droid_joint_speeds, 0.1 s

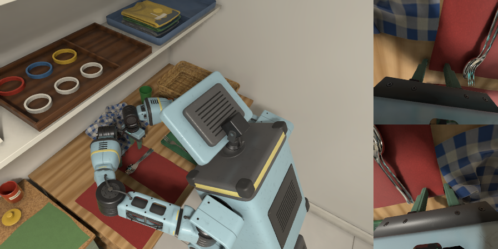R joints 124 -4 -93 47 95 -90 -39, 616 18 815, -6 0 -100, 100 -1 -6, 40. L joints 126 24 -96 71 95 -88 -43, 619 157 813, -5 0 -100, -100 -1 5, 41. Torso joints 299. Base. Camera 11 573 1867, 33 -58 -74, -83 -56 7

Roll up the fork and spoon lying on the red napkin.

[0.02, 0.07, 0.00, 0.17, -0.02, 0.03, 0.11, 0.68, 0.01, 0.04, 0.00, 0.09, -0.01, -0.01, 0.01, 0.68, 0.000, 0.000, 0.000, 0.00]
